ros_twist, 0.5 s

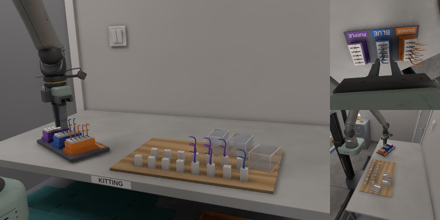R 441 87 88, -1 -3 -100, -41 -91 3, 29. Base. Camera -343 -639 359, 88 41 -23, 41 -91 -5

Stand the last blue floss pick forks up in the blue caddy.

twist: {linear: {x: 0.000, y: -0.002, z: 0.033}, angular: {x: 0.01, y: 0.00, z: 0.00}}
gripper: {position: 0.029}
cmd_vel: {linear: {x: 0.000, y: 0.000}, angular: {z: 0.000}}
